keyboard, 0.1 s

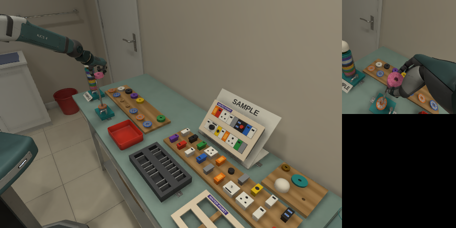R -396 460 1027, -25 92 30, 77 0 64, 29, tips 15 16 124, 15 76 126, 6 45 64. Base. Camera 718, -1 58 81, 100 1 0

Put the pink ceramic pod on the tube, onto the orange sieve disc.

> a5 f2 s1 x15
